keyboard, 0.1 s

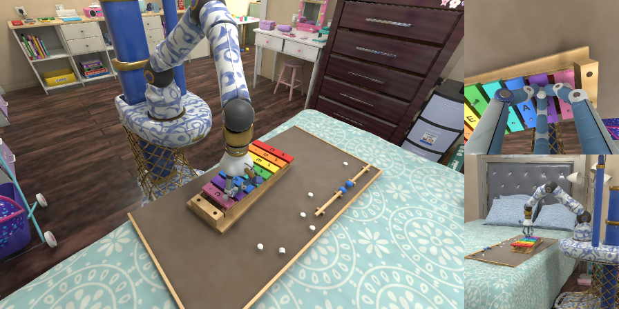R 17 509 451, 0 100 0, -100 0 -6, 9, tips 0 -13 145, 10 7 145, -10 7 145. Base. Camera 597, 1 64 77, 100 -1 0

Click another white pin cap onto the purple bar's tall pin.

> r1 s1 x4 thumb 0 -5 1 index 5 4 2 middle -6 3 2
